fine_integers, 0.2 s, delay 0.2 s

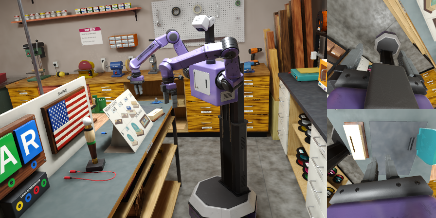R 454 -362 188, -2 2 -100, 73 -69 -2, 22. L 453 192 240, 0 0 -100, 0 -100 0, 94. Base. Camera 1063 1565 718, -36 -88 -32, -91 41 -10
45390,-36241,18756,-28663,-12347,120,2220,45260,19155,23957,31409,11,14,9400,0,0,0

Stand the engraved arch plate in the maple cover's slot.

53008,-41263,21421,-28039,-13374,-32,2220,45288,19116,23939,31416,11,3,9400,3,0,-3
